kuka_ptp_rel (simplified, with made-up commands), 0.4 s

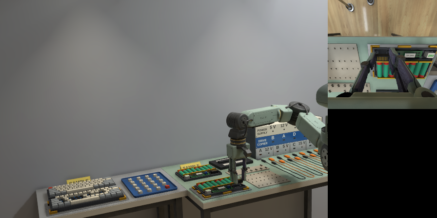R joints 34 105 -78 123 -71 92 -74, 559 197 860, 0 0 -100, 26 97 0, 35. Torso joints 562. Camera -548 1328 1453, 81 -56 -18, -58 -82 -6

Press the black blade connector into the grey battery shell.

PTP_REL {A1 -0.06, A2 -0.92, A3 -1.72, A4 0.83, A5 -1.69, A6 -1.10, A7 0.37}
GRIP(26.0)
